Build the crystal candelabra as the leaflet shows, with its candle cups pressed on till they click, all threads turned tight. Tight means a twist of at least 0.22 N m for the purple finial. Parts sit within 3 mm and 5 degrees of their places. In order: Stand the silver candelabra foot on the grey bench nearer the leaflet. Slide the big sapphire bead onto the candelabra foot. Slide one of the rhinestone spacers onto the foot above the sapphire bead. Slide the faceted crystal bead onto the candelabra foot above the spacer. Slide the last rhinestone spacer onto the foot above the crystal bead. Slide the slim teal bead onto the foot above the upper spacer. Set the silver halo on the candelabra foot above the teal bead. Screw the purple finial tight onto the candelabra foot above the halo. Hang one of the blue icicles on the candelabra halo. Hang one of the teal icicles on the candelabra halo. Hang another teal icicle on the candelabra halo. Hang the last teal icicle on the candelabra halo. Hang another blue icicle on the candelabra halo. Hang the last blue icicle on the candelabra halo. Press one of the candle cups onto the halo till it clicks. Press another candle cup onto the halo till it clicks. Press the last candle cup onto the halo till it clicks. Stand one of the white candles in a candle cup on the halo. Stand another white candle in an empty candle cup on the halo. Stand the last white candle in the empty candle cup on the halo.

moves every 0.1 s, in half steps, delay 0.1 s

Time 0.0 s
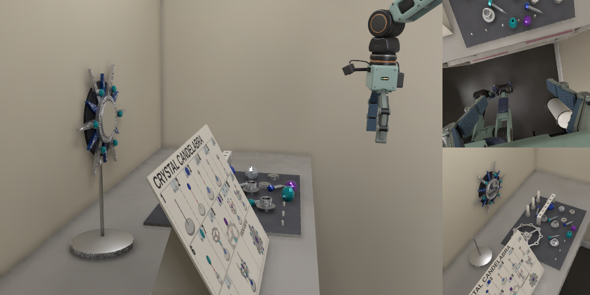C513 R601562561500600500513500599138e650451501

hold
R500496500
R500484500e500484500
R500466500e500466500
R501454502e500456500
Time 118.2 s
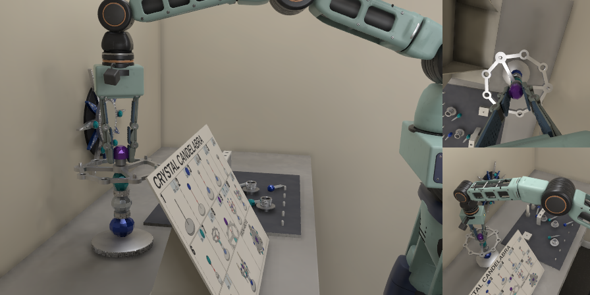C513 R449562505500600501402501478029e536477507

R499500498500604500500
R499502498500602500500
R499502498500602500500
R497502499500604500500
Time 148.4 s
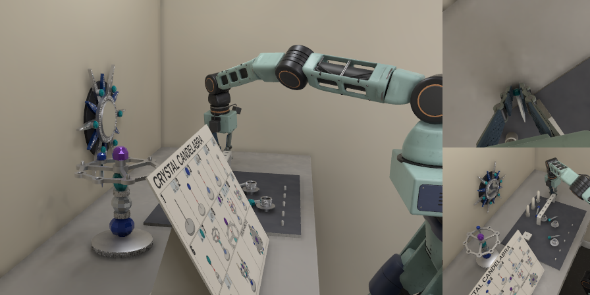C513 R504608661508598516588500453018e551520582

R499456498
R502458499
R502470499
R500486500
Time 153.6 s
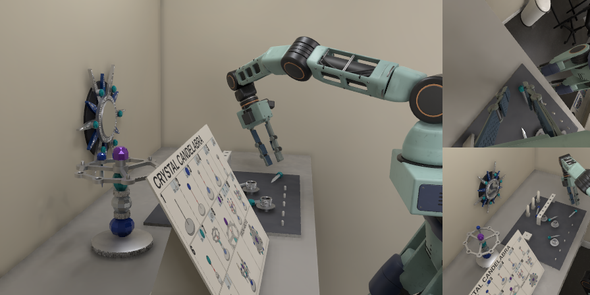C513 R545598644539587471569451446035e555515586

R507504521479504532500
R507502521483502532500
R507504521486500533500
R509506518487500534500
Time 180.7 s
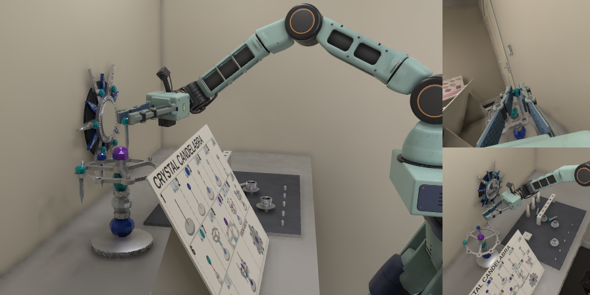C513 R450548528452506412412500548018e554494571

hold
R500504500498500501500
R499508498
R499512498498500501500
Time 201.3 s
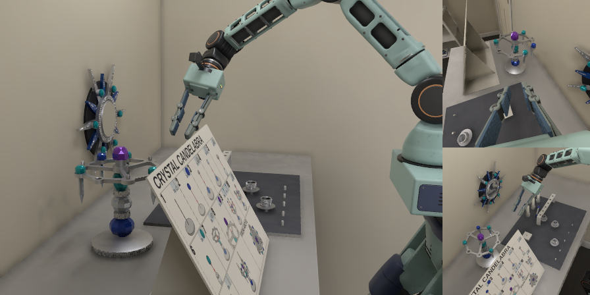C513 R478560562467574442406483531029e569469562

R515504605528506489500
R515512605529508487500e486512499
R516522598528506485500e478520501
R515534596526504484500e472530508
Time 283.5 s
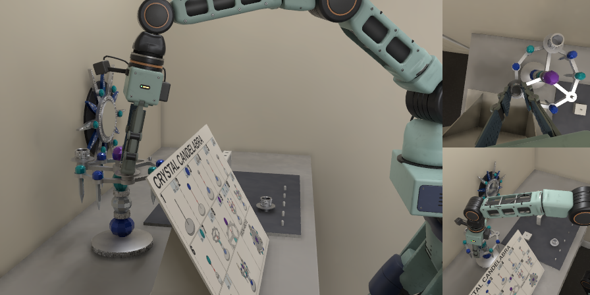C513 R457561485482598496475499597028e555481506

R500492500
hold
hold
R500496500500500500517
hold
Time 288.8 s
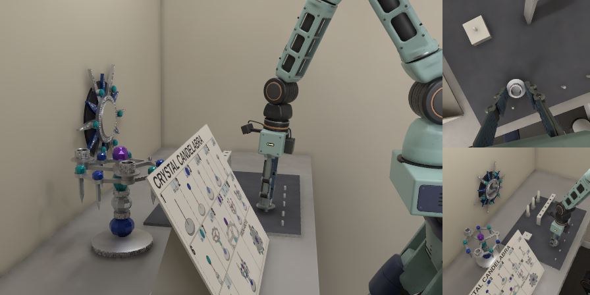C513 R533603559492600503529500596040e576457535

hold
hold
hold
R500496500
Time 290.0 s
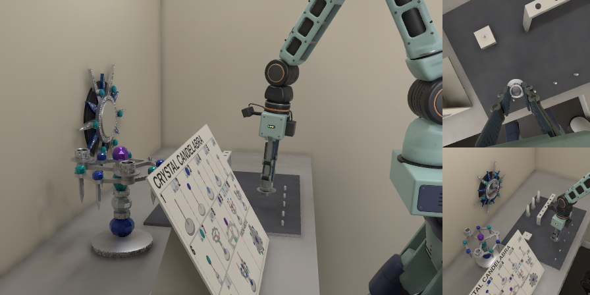C513 R533592559492600503529500596028e585452532

hold
hold
R493488495
R483470489500496500500
R468446483500492500500
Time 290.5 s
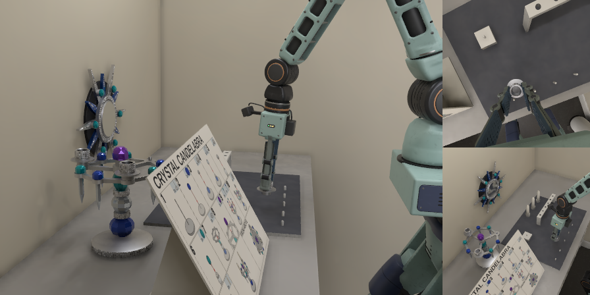C513 R532591559492600502529500596028e585451532

R458428477500492500500
R453418475500492500500
R449414473500490500500
R448416471500490500500
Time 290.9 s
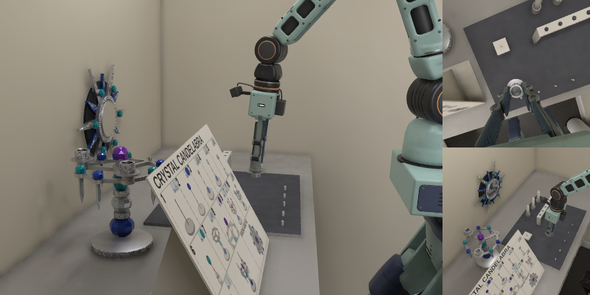C513 R524576554492600502523500597028e592449529

R445418470500490500500
R441434466500490500500
R432454462501490502500
R417476456501488502490
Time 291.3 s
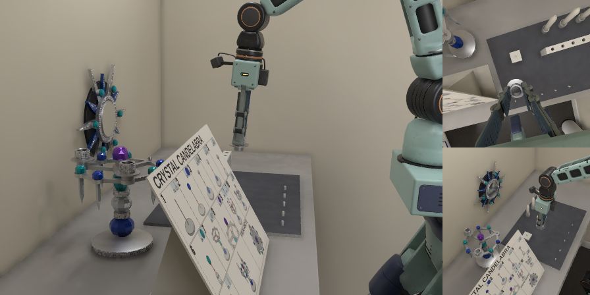C513 R512559548492600502516499599028e593448528

R410492451500486500500
R406500448500488500500
R409500449499490503500
R407500450499490503500
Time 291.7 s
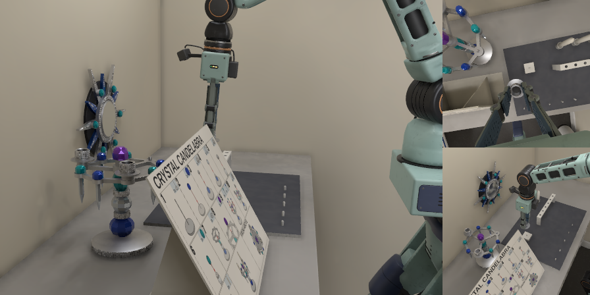C513 R493555537492600502506499600028e580455524

R410502451499490503500
R410502451499490503500
R416500454499492503500
R436500466499494503500
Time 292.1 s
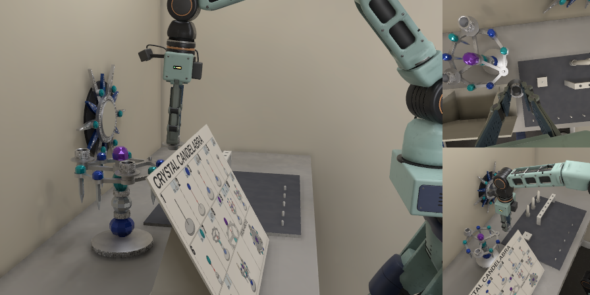C513 R473556526492600501499499600028e564467520

R461500478
R481498490
hold
hold
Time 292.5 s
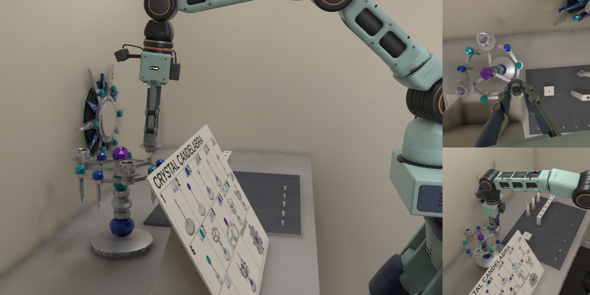C513 R463556521491600501496499600028e556475519

hold
R500502500
R498508501
R499514503
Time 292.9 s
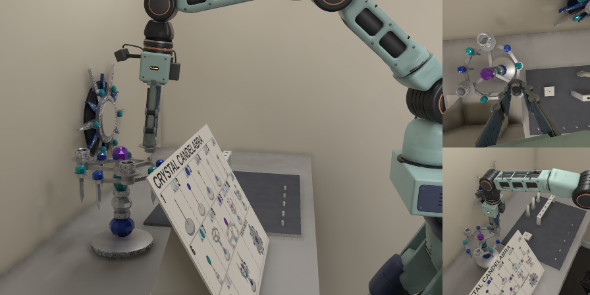C513 R463556521491600501496499600028e557475519

R501516502e500502491
R501518502
R500518500501498502500
R500520500
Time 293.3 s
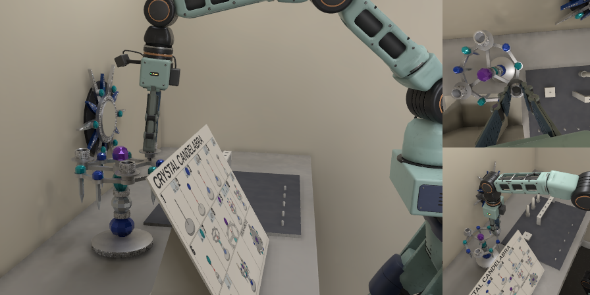C513 R463559521491600500496499600028e556475518

R500520500
R500526500
R498534501
R500538500
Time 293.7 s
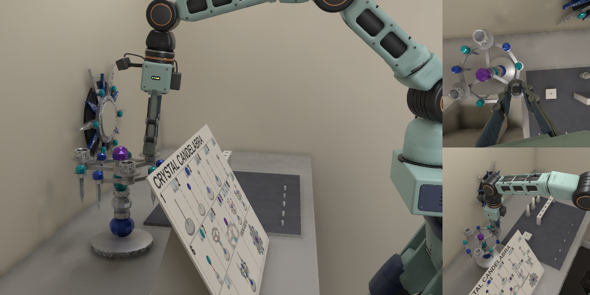C513 R463561521489599500495499600028e556475518

R500540500
hold
R498536501
R498524501
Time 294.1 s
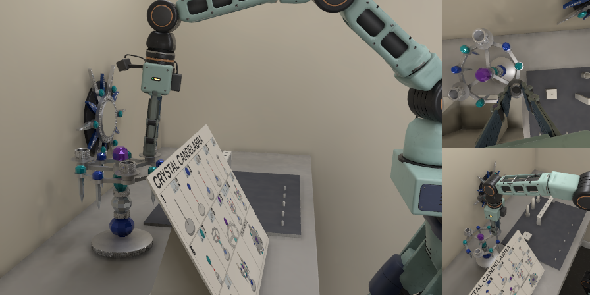C513 R463561521489599500495500600028e556475518

R498510501
R498502501
R498494501
R500492500
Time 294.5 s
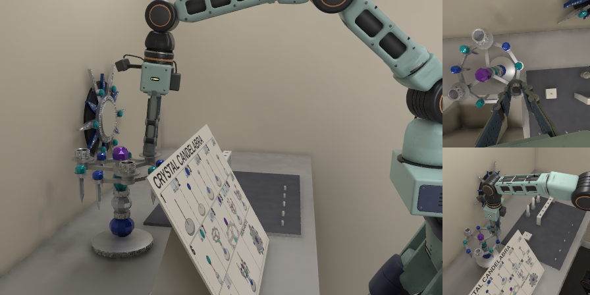C513 R463561521490599500495499600028e556475518

hold
hold
R500494500500500500518
hold
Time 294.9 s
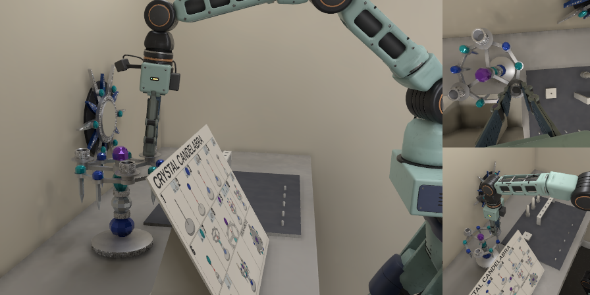C513 R463561521490600500496499600028e556475518

R500488500
R507484501
R516470500
R530458502
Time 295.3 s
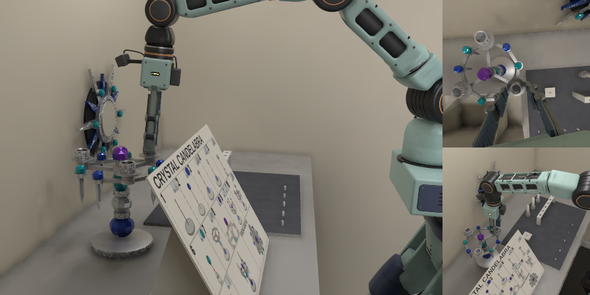C513 R463558521490600500496499600046e557475518

R554466507501500502500
R572482520501502502500
R569496545500508504500
R552508567499512507497
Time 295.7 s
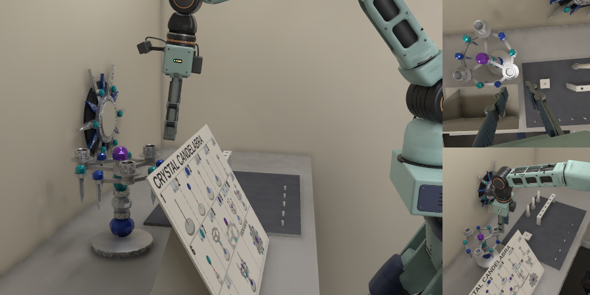C513 R476552524488599501497499600046e568464519

R538518588500516509500
R529520600500520509500
R524520605500520509500
R524520608501520511500
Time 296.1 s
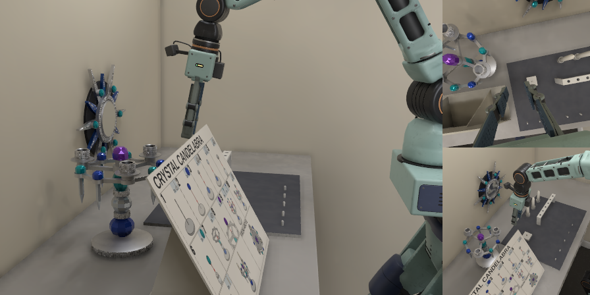C513 R484555544481598503510499599043e577456524

R524518605503520510500
R523518603503522510500
R523520603503522510497
R524520605503520510500
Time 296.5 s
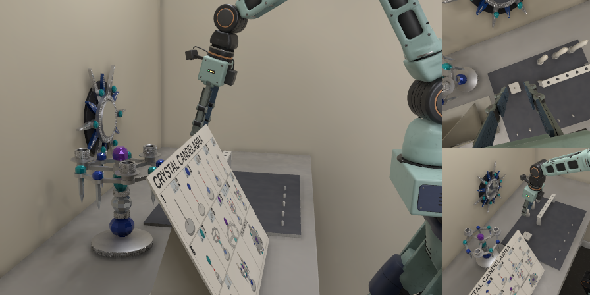C513 R489560567474596507526500597043e581454531

R524520605503520510500e498502522
R523520603505520509500
R518524602505520509500
R514528603506520511500
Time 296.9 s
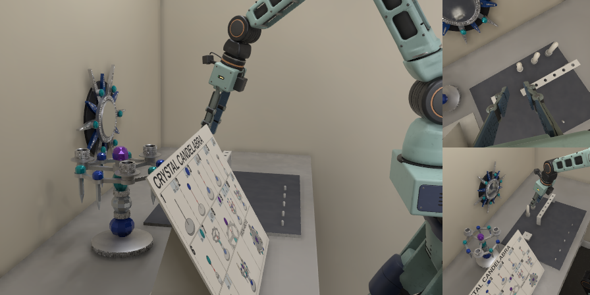C513 R495564590469594514540500592040e580454537

R504536600506516511500
R491544598506514511500
R485548594505514509500
R483548591506512508500
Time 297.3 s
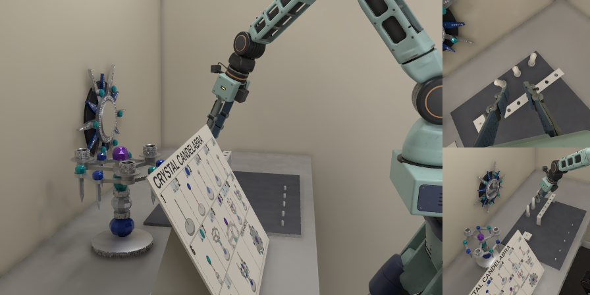C513 R495573613464591521551500586040e575459547

R481548587507512510500
R481546583507510510500
R486532562504508507500
R491518539503504505500
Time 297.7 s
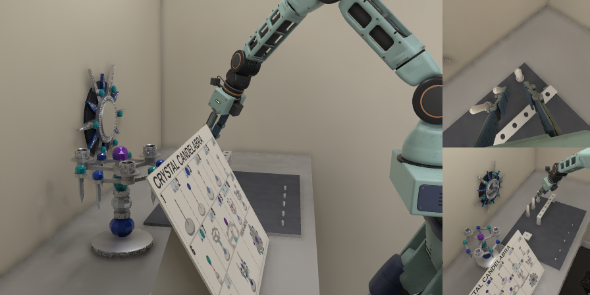C513 R491583632461588528559500581040e568468559

R495508516
hold
R499500498
hold
hold
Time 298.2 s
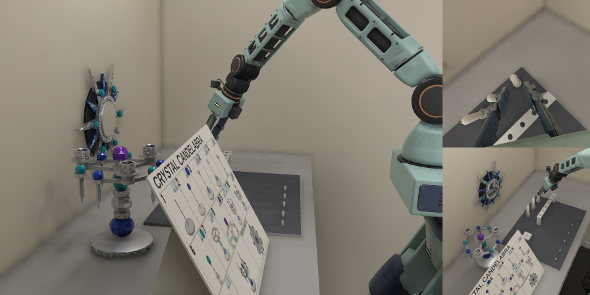C513 R490585635460587529559500580040e567471563

hold
R499500498
hold
R499500498
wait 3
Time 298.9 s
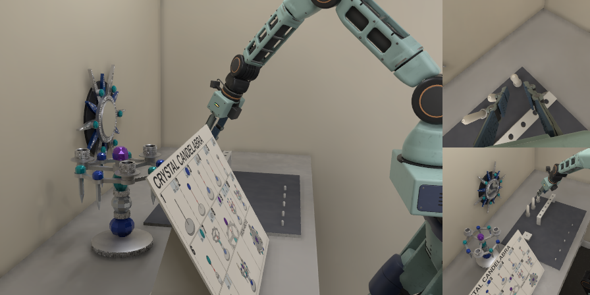C513 R490585635460587529559500581040e567471563

R494510506
R487520509500502500500
R479530516
R474532519
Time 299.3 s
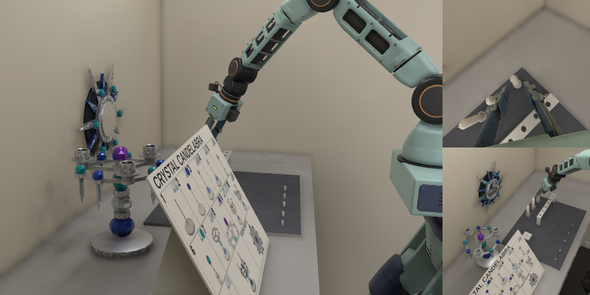C513 R488588636460587530560500580040e565473564

R476532519
R479526516
R485518510
R489510506
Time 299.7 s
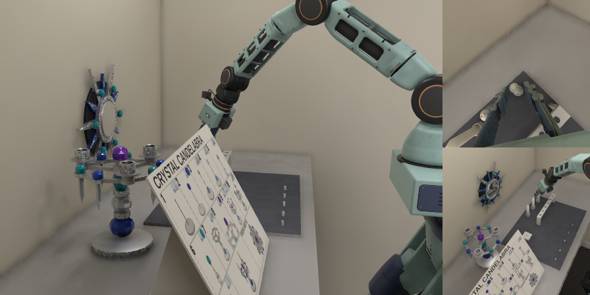C513 R483594640460587530560500580040e560481567

R495504503
hold
hold
R500500500500500500477
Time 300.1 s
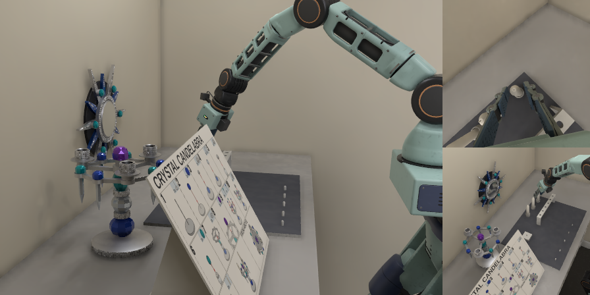C513 R482595640460587530560500580040e559483568

hold
hold
hold
R500498500
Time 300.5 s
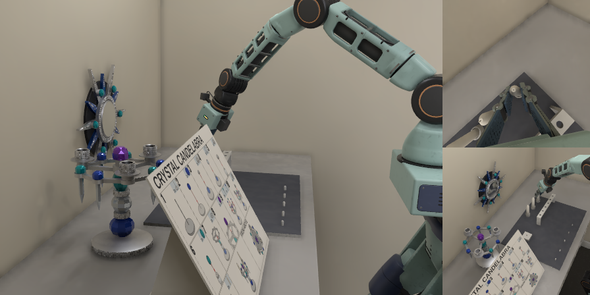C513 R482595640460587530560500580020e559483568

R500490500
R500480500
R500466500
R500456500
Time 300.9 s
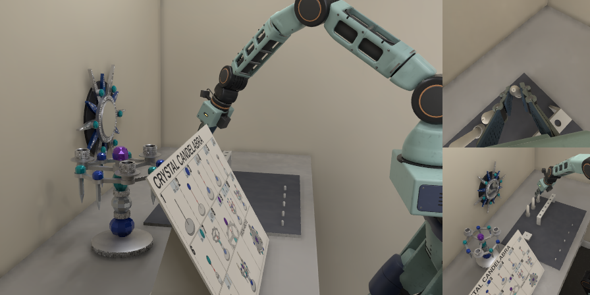C513 R482592640460587530560500580020e559482567

R500456500
R500466500
R501482502
hold
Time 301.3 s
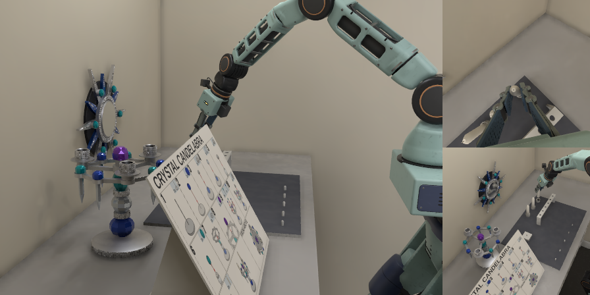C513 R482584640460587530560500580020e561478565

R500500500
hold
R500496500
R500484500
R500466500
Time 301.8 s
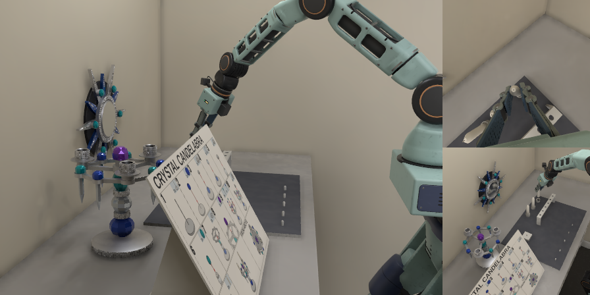C513 R483583641460587530560500580020e562477564

R500438500
R499416498
R500398500e515470469
R500396500e515472474
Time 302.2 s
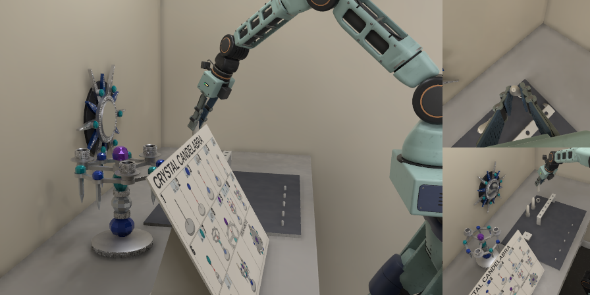C513 R483568640460587530560500580020e564472561

R500394500e519474481
R500396500
R495406491
R491414482500498500500
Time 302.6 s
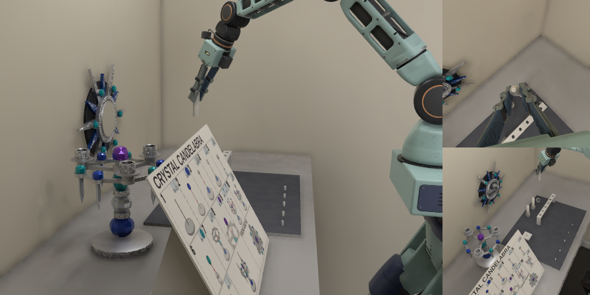C513 R482545640460587530560500580020e568467556

R481442456500492500500
R472468431500488500500
R465488414500486500500
R461498405500486500500
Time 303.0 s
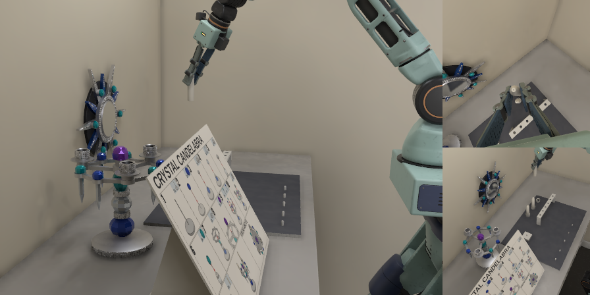C513 R478534629458587527555500584020e571463552

R459502402500484500500
R461502401500482500500
R461500401498484501500
R462498403498484501500
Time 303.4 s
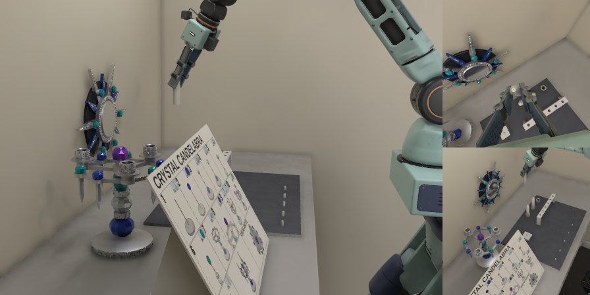C513 R469534607455587522544500590020e572460544

R462502403499482498500
R460502399499482498500
R459500402500484500500
R461500401498484501500
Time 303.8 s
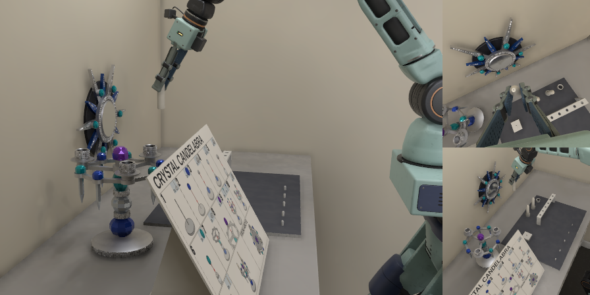C513 R460534585453587516532500595020e571460538

R461500401498484501500e487508468
R459500402500484500500
R458500400501484502500
R462502403498484501500
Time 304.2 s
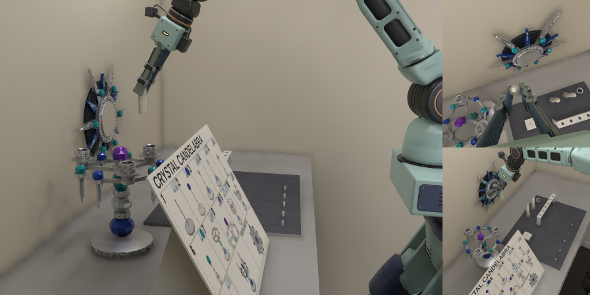C513 R451534563452587510521500598020e568462531

R462500403498484501500
R460502399500484500500
R462508403500484500500
R462514404498484501500
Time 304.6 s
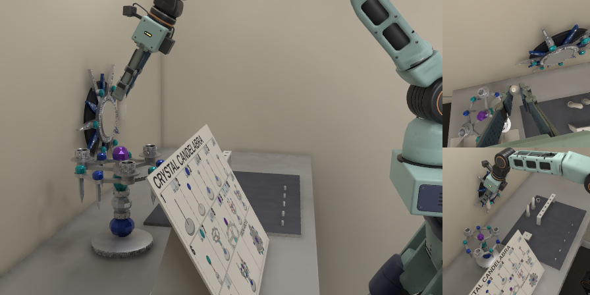C513 R442535541451587504509500600020e564466525

R461518405498486501500
R460522404500486500500
R463522406499486503500
R466520416499488503500
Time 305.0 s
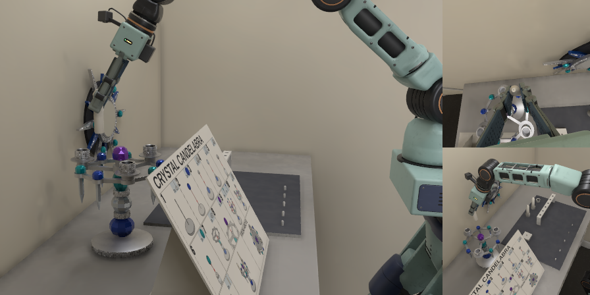C513 R433539520451587498498501600020e556474520

R475512436498492501500
R483510459500494500500
R492504481
hold
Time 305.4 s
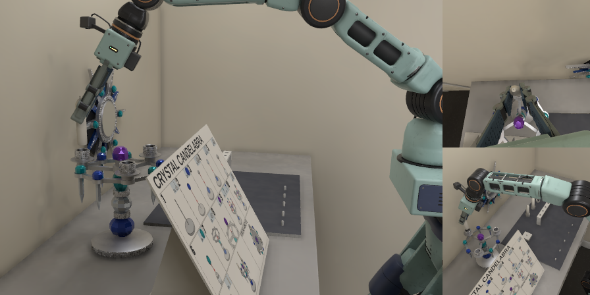C513 R429542508451587496492500600020e551483516

hold
hold
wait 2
R501500502
hold
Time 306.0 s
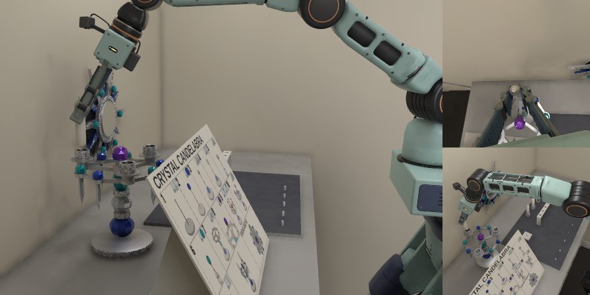C513 R428542508451587495492501600020e551483516

hold
hold
R500502500
R500504500499500498500
R502510499
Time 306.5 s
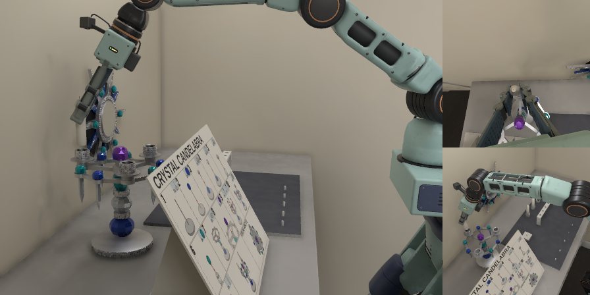C513 R429542508451587495492501600020e551483516

R503516501
R503518501
R500518500
R500520500499500498500
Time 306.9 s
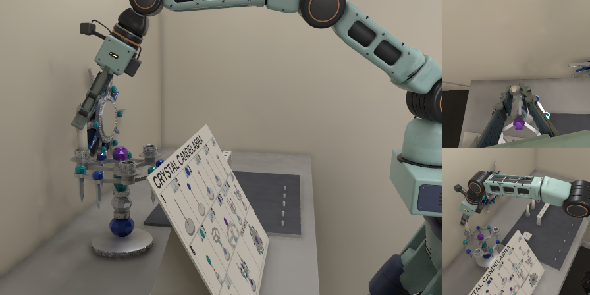C513 R429545508451587495492501600020e551483516

R500520500
R500514500
R500508500
hold
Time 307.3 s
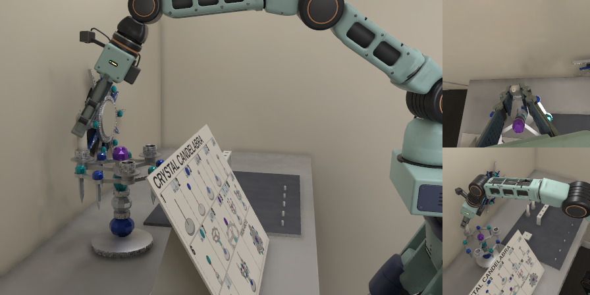C513 R429549508452588495492502600020e550484516

hold
R500500500
hold
R500500500500500500517
hold
R501496502
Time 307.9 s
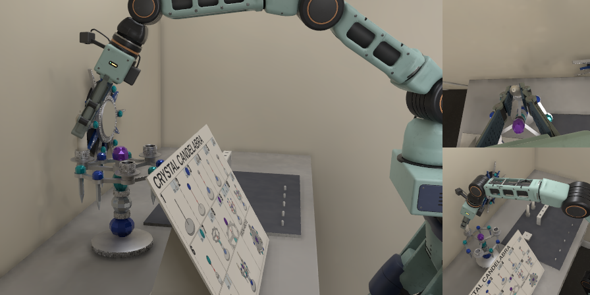C513 R429549508452588495492502600022e550484515

R504490503
R510480502
R522462504500502500500
R535446511
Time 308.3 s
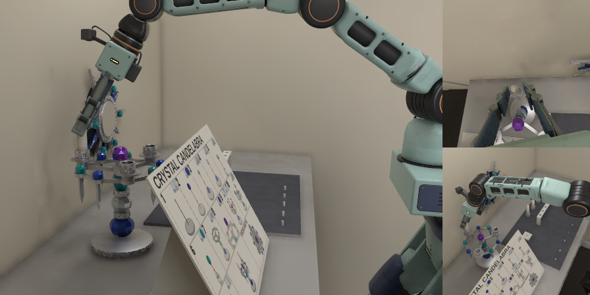C513 R430547508452588495492502600037e551482516

R543448529500504500500
R545466551501506497500e540452508
R544492574501510497500e537460514
R544510590501512497500e535464522
